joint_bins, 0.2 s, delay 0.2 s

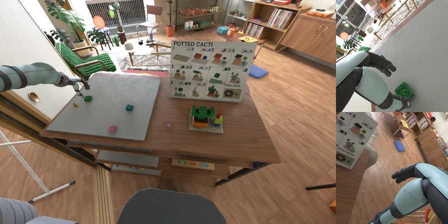R joints 112 97 -66 107 -132 124 -164, 448 -367 378, -8 3 -100, 90 -42 -8, 81, tips 13 -10 103, 18 89 104, 3 90 105. L joints 93 86 -112 72 122 -32 17, 578 532 78, 0 -6 -100, -99 -17 1, 54, tips 12 -6 104, 20 -72 105, 5 -72 105. Torso joints 230. Base. Head 7 43. Camera 148 11 499, 62 9 -78, 12 -99 -2

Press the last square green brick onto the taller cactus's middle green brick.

128 128 128 128 128 128 128 255 128 128 128 128 128 128 128 128 128 125 126 130 124 130 127 125 170 128 128 128 128 128 128 128 128 128 128 128 128 128 128 128
